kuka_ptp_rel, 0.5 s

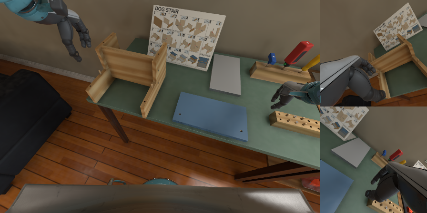R joints 3 60 7 120 37 -81 48, 440 -449 948, 1 1 -100, 90 -44 1, 11, tips 15 28 125, 15 65 125, 6 43 74. L joints 77 48 -43 118 60 -105 51, 494 244 1137, -1 0 -100, -100 -1 1, 59, tips 16 -9 124, 21 -83 125, 4 -83 125. Torso joints 326. Base. Camera 132 1 1370, 56 1 -83, 2 -100 0

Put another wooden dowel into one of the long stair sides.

R: PTP_REL {A1 -6.19, A2 -1.13, A3 11.33, A4 -10.15, A5 -4.05, A6 -2.05, A7 5.16}
R: GRIP(11.8)
L: GRIP(58.6)
